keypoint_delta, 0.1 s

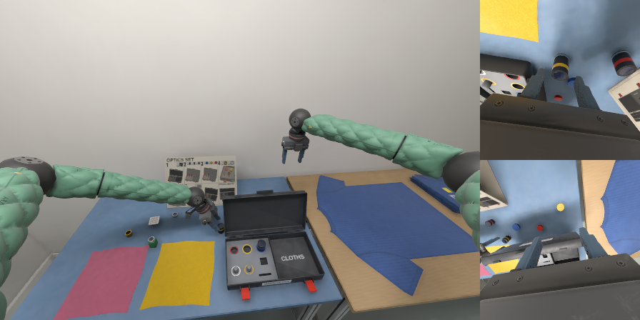R 251 483 718, 0 100 0, 100 0 10, 69. L -115 764 570, 42 91 1, -2 0 100, 55. Base. Camera 836, 0 56 83, 100 0 0

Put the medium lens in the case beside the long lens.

R500500500500499500500499500 L509521500500499496500500505 B500500500
